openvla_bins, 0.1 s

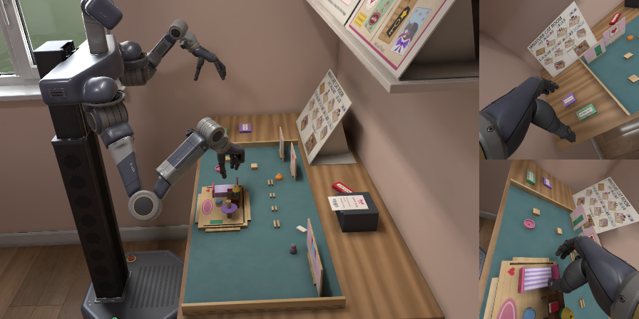R -36 38 1533, 6 87 49, 49 -45 75, 52, tips 15 13 125, 23 80 125, 6 80 126, -10 40 66, -21 39 59. L -130 -354 1870, 4 87 49, -100 5 0, 96, tips 15 12 123, 21 -106 124, 4 -106 125, -13 -107 122, -28 -104 102. Base. Camera 1697, -4 -87 -49

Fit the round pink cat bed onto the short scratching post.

124 124 145 128 128 128 139 128 128 128 128 128 128 128 128 128 128 128 128 128 128 128 128 128 128 128 128 128 255 128 128 128 128 128 128 128 128 128 128 128 128 128 128 128 128 128 128
